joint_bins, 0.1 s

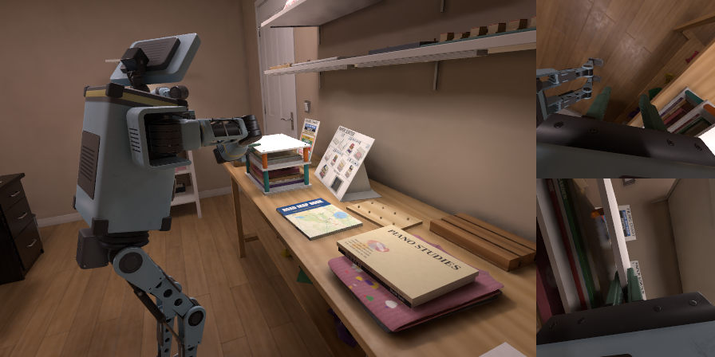R joints 104 -2 -117 84 -1 -91 27, 619 45 213, 100 -6 1, -1 0 100, 8. L joints 115 67 -77 126 104 -104 -30, 364 303 291, 0 -1 -100, 100 0 0, 50. Torso joints 471. Base. Camera -326 -1146 535, 61 73 -31, 75 -66 -7

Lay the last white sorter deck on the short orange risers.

128 128 129 128 129 129 127 0 128 128 128 128 128 128 128 117 128 128 128 128
